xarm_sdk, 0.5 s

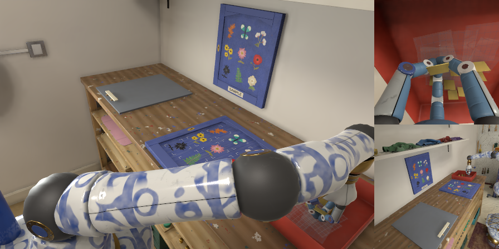R 614 -224 50, 1 2 -100, 58 81 2, 0, tips 0 -5 145, 8 1 145, -5 5 146. Base. Camera 59 -345 593, 51 68 -53, 81 -59 3
arm.set_servo_cartesian([613.9, -224.2, 49.9, 178.9, -0.3, 144.3])
arm.set_gripper_position(0)
arm.move_thumb(0.0, -5.5, 145.1)
arm.move_index(7.5, 1.4, 144.9)
arm.move_middle(-5.1, 5.3, 145.7)
base.move(0.0, 0.0, 0.0)

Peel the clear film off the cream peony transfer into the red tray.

arm.set_servo_cartesian([637.7, -224.3, 27.3, 179.0, 0.1, 144.2])
arm.set_gripper_position(100)
arm.move_thumb(0.0, 9.6, 136.0)
arm.move_index(-13.5, -7.6, 131.0)
arm.move_middle(16.9, -11.7, 125.7)
base.move(-0.1, 0.1, 0.0)
